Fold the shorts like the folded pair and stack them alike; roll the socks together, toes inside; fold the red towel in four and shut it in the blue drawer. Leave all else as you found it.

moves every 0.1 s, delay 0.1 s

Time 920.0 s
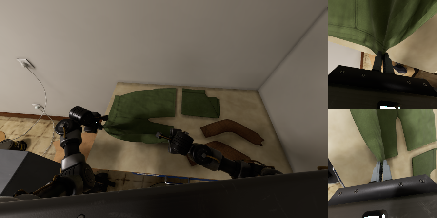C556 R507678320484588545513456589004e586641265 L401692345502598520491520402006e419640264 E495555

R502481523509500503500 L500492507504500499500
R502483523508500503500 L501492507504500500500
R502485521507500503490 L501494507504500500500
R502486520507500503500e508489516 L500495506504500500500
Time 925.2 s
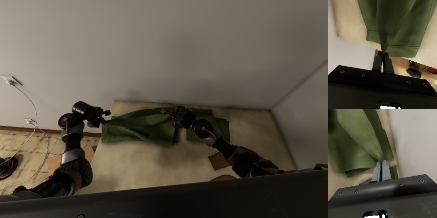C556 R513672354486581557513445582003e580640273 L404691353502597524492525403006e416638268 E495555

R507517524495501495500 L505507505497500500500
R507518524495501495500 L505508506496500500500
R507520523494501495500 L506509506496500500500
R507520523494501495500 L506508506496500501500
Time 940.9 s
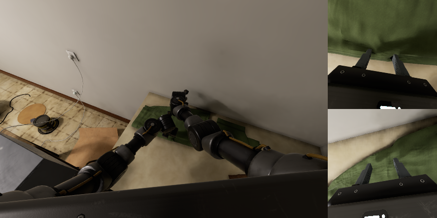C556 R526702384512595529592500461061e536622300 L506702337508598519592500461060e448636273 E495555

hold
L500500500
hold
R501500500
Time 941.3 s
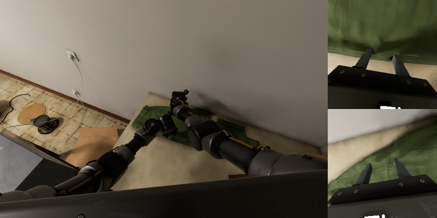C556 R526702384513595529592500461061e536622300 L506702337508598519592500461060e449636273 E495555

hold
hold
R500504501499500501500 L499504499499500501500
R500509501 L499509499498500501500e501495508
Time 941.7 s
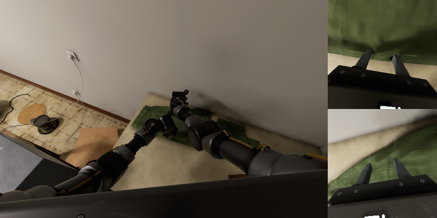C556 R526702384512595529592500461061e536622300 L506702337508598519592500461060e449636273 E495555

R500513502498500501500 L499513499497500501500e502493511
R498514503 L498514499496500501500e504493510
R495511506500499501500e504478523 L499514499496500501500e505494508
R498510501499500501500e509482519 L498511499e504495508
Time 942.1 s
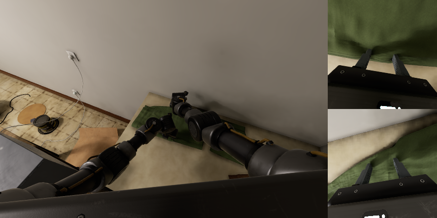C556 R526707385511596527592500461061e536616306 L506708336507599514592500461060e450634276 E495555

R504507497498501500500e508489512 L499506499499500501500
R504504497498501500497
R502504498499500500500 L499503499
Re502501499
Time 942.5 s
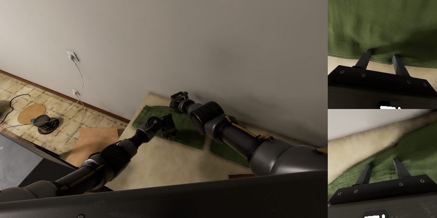C556 R526709386511596526592500460059e538610312 L505709337506599513592500461060e451632279 E495555

R501503498
hold
hold
R501503498500500500495 L499503499500500500494
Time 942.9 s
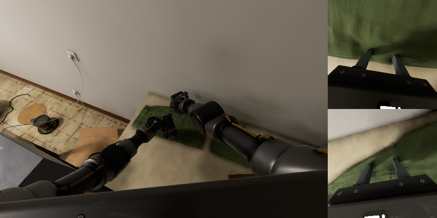C556 R526709386511596525592500461058e538610312 L505709337506599513592500461060e451632279 E495555

Re500501498
hold
L500503500499500501497
hold
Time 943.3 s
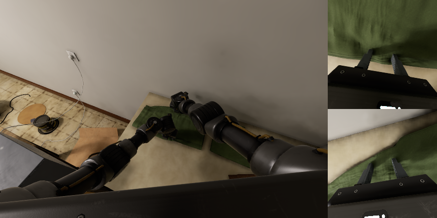C556 R526709386511596526592500460053e538610312 L505709337506599514592500461051e451632279 E495555

hold
hold
R500503499499500500494 L500502500500500499496
hold
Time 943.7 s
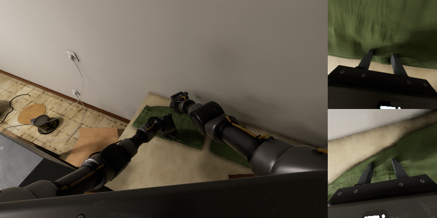C556 R526709386511596526592500460053e538610312 L505709337505599513592500461048e451632279 E495555

hold
hold
hold
hold
R501503498500499500493 L500502499500501500493
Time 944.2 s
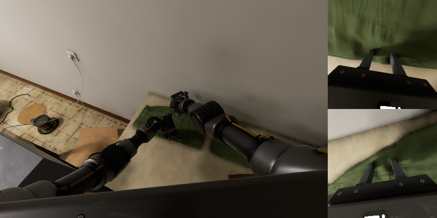C556 R526709386511596525592500460048e538610312 L505709337506599513592500461048e451632279 E495555

hold
R501503499500500500500 L500502500499500500500
hold
hold
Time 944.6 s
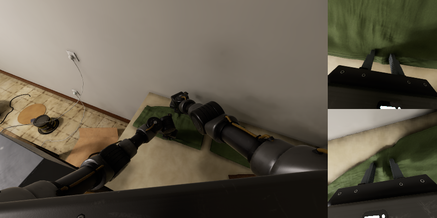C556 R526709386511596526592500461041e539610312 L505709337505599513592500461041e451632279 E495555

hold
R500503499499500500493 L500502500500500500494
hold
L500502500500500500494
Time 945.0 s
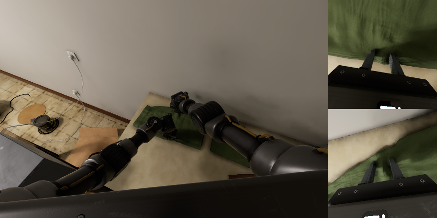C556 R526709386511596525592500461038e538610312 L505709337505599513592500461039e451632279 E495555

L500502500500500500497
hold
hold
R500503498500500500494 L500502499500500500496
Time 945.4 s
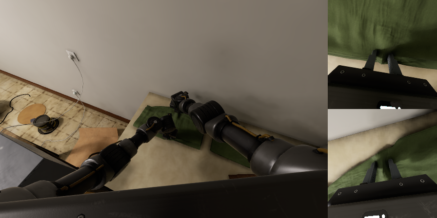C556 R526709386511596525592500461034e538610312 L505709337505599513592501461033e451632279 E495555

hold
R500503498500500500497 L500502500499500499497
hold
L500502500500501500500
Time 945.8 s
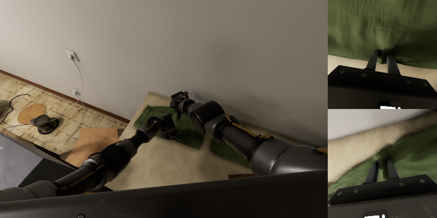C556 R526709386511596525592500460027e538610312 L505709337506599513592500461026e451632279 E495555

hold
L500502500500500500500
Re501501499
hold
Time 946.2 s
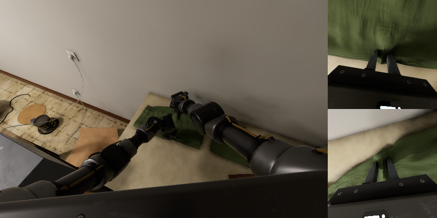C556 R526709386511596526592500460027e538610312 L505709337505599513592500461026e451632279 E495555

hold
hold
R501503499500499500494 L500502500500500500494
hold
L500502500500500500494
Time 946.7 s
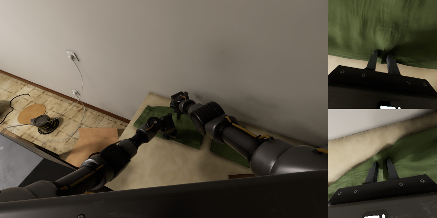C556 R526709386511596526592500461024e539610312 L505709337505599513592500461026e451632279 E495555

R501503498499500500497
L500502499499500500497
hold
hold
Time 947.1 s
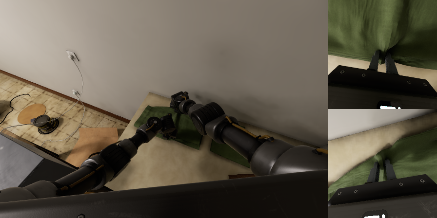C556 R526709386510596525592500461019e539611312 L505709337505599513592500461019e451632279 E495555

R501503498500500499493 L500502500500501500493
hold
hold
hold
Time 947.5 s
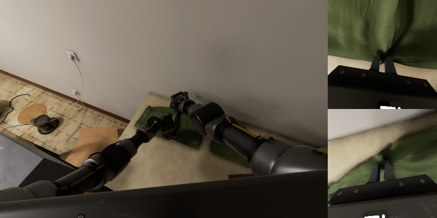C556 R526709386511596526592500461014e539611312 L505709337505599513592500461014e451632279 E495555

R501503498499500500493 L500502499500500500493
R501503498499500500493 L500502499500500500493
hold
L499504499499500500500
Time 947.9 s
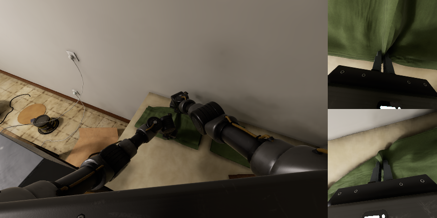C556 R526709386511596526592500461008e539611312 L506709337506599514592500461007e451632279 E495555

hold
hold
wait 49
R500498499501500499500 L500497499501500500500
R501491499502500499500 L500491499502500500500
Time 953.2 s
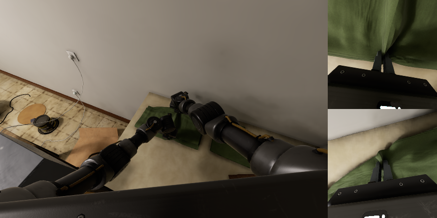C556 R526709386511596526592500461008e539610312 L505709337506599513592500461007e451632279 E495555

R501486498503500499500 L499486499503500499500
R501480499504500498500 L499482499504500498500
R499478499505501498500 L499479499504500498490
R499477499506501499500 L500477500505501497500
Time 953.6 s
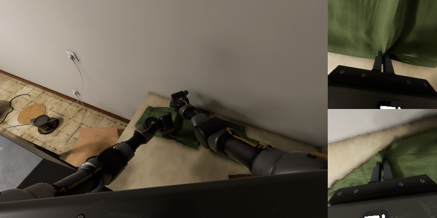C556 R526702385513595530592500461008e544625300 L505702336508598518592500461006e447635275 E495555

R501477499507501500500 L500476501506502496500
R502475499508501501500 L501475501507503496500
R504473500508502501500 L501473500507503496500
R505471499509502501500 L500471500508502495500
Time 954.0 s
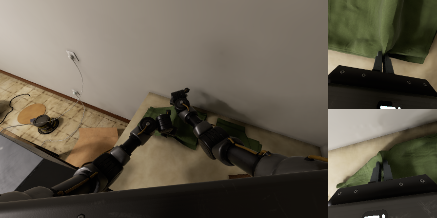C556 R526694385513592538592503460008e548630294 L505694336513596525591499459005e444637271 E495555

R505470499509502501500 L500470500508503494500
R506470498509502501500 L500470501509503494500
R507469498509502502500 L501469501509503494500
R508469498510503502500 L501469501509504495500
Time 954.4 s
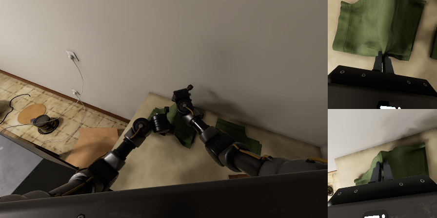C556 R528681384513587548590510458008e556634290 L505681337521591536589497455005e439640267 E495555

R508469498510503502500 L501468502509505495500
R508469497510504503500 L501469502509505496500
R509470497509505505500 L501470501509506497500e491500501
R510471497509505505500 L501471501510506497500e490499503
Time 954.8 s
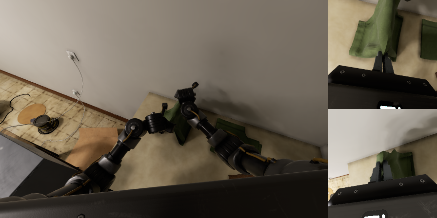C556 R532668383512579559588519456008e565635288 L506668338530584545586497449005e437641264 E495555

R511473497508504504500 L501472502509506497500e492500502
R511474496508504504500 L501474501508505497500e495501500
R511475496508504504500 L501475501508505497500
R511477496508504504500 L501477501508505498500
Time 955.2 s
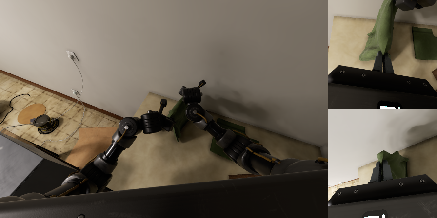C556 R536657381511573568584530454007e574634288 L506657338537576553582500442005e434641265 E495555

R511478496507504504500 L501477501508505498500
R510479497506503503500 L501479501507505498500
R510480497506503503500 L501480501506504497500
R511482497506504503500 L501481501506504497500
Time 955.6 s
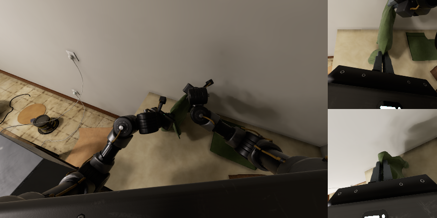C556 R540647379510566575579540454007e586629291 L507647339544569558577505437005e432641266 E495555

R510485498505503502500 L500484500505503498500
R506492500503502501500 L499491500503502499500
R502498501
hold
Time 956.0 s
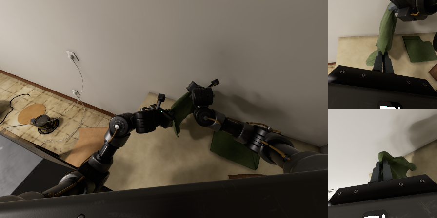C556 R543642378511562578576545453007e591625295 L507642339547565560575506434005e431640266 E495555

L499500499
hold
hold
hold
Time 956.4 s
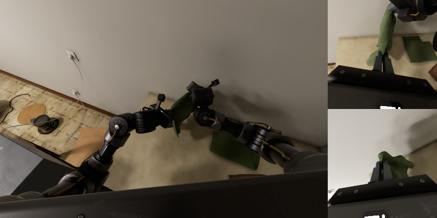C556 R543642377511562578576545453007e591624295 L507642339547564560575506434005e431640266 E495555

hold
hold
hold
hold
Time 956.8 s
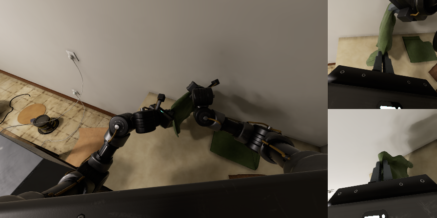C556 R543642377511562578576545453007e591624295 L507642339547564560575506434005e431640267 E495555

hold
hold
hold
hold
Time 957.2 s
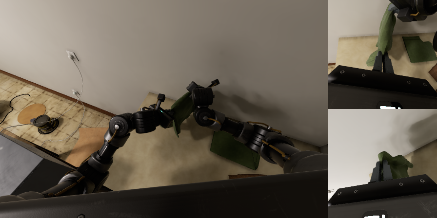C556 R543642377511562578576545453007e591624295 L507642339547564560575506434005e431640267 E495555

hold
hold
hold
hold
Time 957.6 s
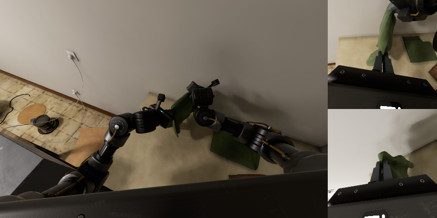C556 R543642377511562578576545453007e591624295 L507642339547564560575506434005e431640267 E495555

hold
hold
hold
hold
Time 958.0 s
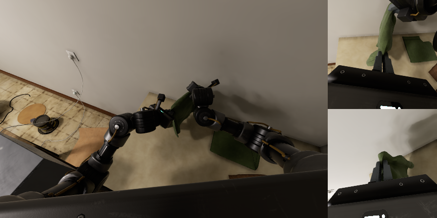C556 R543642377511562578576545453007e591624295 L507642339547564560575506434005e431640267 E495555

B500500498
B500500490
B500500477
R503499501 L501499499 B500500463
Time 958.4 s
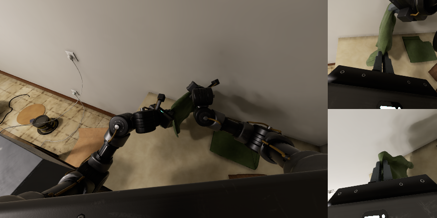C556 R543642377511562578576545453007e591624295 L507642339547564560575506434005e431640266 E495555

B500500451
B500500441
R503500501 L501500498 B500500433
B500500429
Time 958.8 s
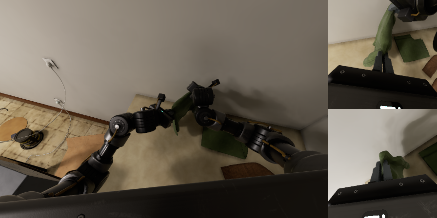C556 R543642377511562578576545453007e592624295 L507642339547564560575506434005e431640266 E495555

B500500425
B500500424
B500500425
B500500429
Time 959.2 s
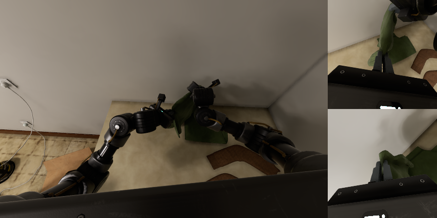C556 R543642377511562578576545453007e594625292 L507642339547564560575506434005e432640268 E495555

B500500434
B500500441
B500500450
B500500462
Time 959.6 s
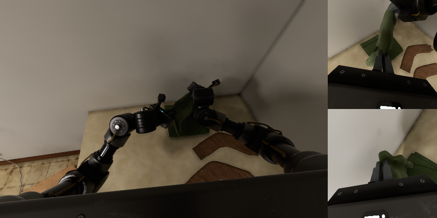C556 R543642377511562578576545453007e591625294 L507642339547564560575506434005e431640267 E495555

R499500502 B500500475
L498500499 B500500488
R498499503 L497500499
hold
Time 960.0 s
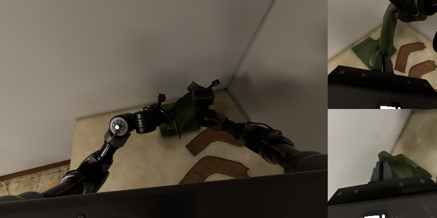C556 R543642377511562578576545453007e591625294 L507642339547564560575506434005e430640267 E495555

hold
hold
hold
R500500499500500500500
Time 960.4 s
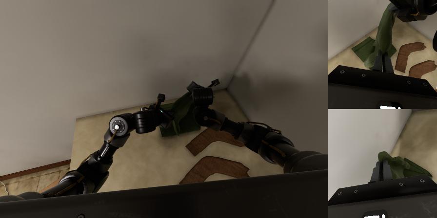C556 R543642378511562578576545453007e591625295 L507642339547564560575506434005e431640266 E495555

R500499500 L499499500
R500498502500501502500 L498499504501501503500
R502499504500502505500 L497500508503501507500
R502499505500502507500 L496500511504501510500
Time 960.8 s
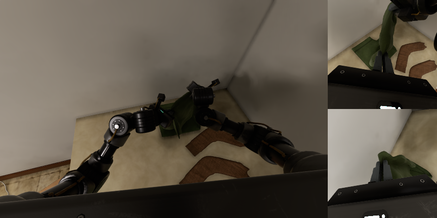C556 R543641378510563577575546453007e590626294 L507642340547565560575508434005e431640267 E495555

R503500505499503507500 L495499512504501511500
R502498506499503507500 L495499513504501511500
R503499506500503508500 L495499515504502512500
R503500507500503509500 L493499517504502512500
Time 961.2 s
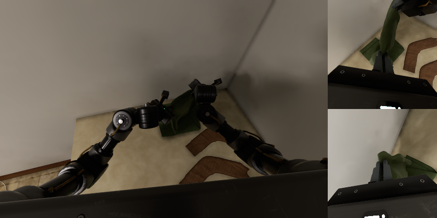C556 R544641380506565576569553450007e581634286 L505641345537568564572522434005e429636275 E495555

R502499508500504509500 L493499518504502513500
R501499509499504510500 L493499520505501514500
R501499510499504510500 L493499522505502514500
R500500510499504511500 L491499524506502515500
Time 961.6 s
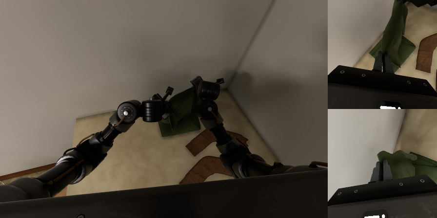C556 R545641383501566575558561446007e567639279 L503641353526570567564539434005e427630285 E495555

R499499511499504511500 L491499524506502516500
R498499511499504511500 L490498525506502516500
R498499512499504510500 L491499525504502515500
R498499512498504510500 L491499526502502514500
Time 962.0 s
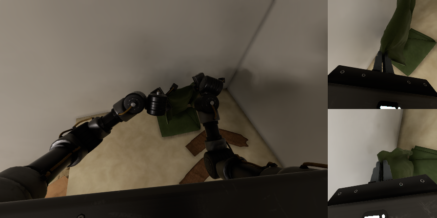C556 R545641388495567574545568442007e550639279 L499641363513568572552557437005e425619297 E495555

R497499513498503509500 L492500525500502513500
R496500513497503508500 L491500525499502511500
R496500514497503507500e491490515 L491499525498502510500
R495499514497503507500e497491514 L491499524498502510500
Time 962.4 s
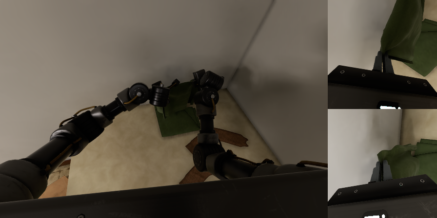C556 R543641393489568572533571438007e540635283 L496641374502569573539566436005e428612304 E495555

R496500514498503506500 L492500523499502510500
R496499514498503506500 L492500522499502509500
R495500513498503506500 L492500521499502508500
R494499513498503506500 L492500520499501508500
